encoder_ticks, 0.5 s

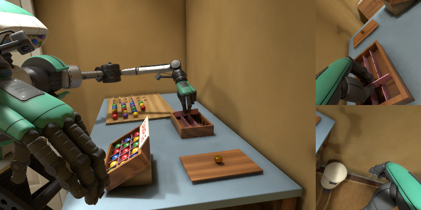R joints 114 82 -75 108 -97 81 -154, 520 -377 216, 0 0 -100, 100 0 0, 96, tips 15 -12 123, 21 106 124, 4 106 125, -13 107 122, -28 104 102. L joints 94 60 -76 59 122 -74 -75, 621 387 63, 12 -6 -99, -39 91 -10, 0, tips 14 -40 124, 24 -52 125, 6 -53 125, -10 -41 57, -22 -42 51. Torso joints 171. Base. Camera 700 -593 377, -20 94 -28, 98 19 -5
3348,2980,1190,3273,949,2970,294,96,15,-12,123,21,106,124,4,106,125,-13,107,122,-28,104,102,3117,2730,1184,2718,3434,1203,1199,0,14,-40,124,24,-52,125,6,-53,125,-10,-41,57,-22,-42,51,171,0,0,2048

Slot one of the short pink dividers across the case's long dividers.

3348,2980,1190,3273,949,2970,294,96,15,-12,123,21,106,124,4,106,125,-13,107,122,-28,104,102,3125,2684,1163,2635,3450,1161,1188,0,16,-48,121,22,-48,124,6,-50,123,-10,-41,57,-22,-41,51,171,0,0,2048
